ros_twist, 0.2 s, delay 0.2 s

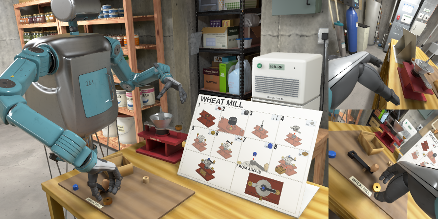R 458 -430 48, 1 -1 -100, 26 97 0, 36, tips 15 21 124, 24 72 125, 7 72 125. L 388 215 167, 4 -82 -57, -99 -12 9, 96, tips 15 12 123, 21 -106 124, 4 -106 125. Base. Camera 1002 -1079 550, -43 85 -29, 90 43 -7

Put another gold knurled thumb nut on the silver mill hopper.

right_twist: {linear: {x: 0.000, y: 0.001, z: -0.043}, angular: {x: 0.00, y: 0.00, z: 0.00}}
right_gripper: {position: 0.036}
right_thumb: {thumb_x: 0.000, thumb_y: 0.000, thumb_z: 0.000}
right_index: {index_x: 0.000, index_y: 0.000, index_z: 0.000}
right_middle: {middle_x: 0.000, middle_y: 0.000, middle_z: 0.000}
left_twist: {linear: {x: 0.000, y: 0.000, z: 0.000}, angular: {x: 0.00, y: 0.00, z: 0.00}}
left_gripper: {position: 0.096}
left_thumb: {thumb_x: 0.000, thumb_y: 0.000, thumb_z: 0.000}
left_index: {index_x: 0.000, index_y: 0.000, index_z: 0.000}
left_middle: {middle_x: 0.000, middle_y: 0.000, middle_z: 0.000}
cmd_vel: {linear: {x: 0.000, y: 0.000}, angular: {z: 0.00}}
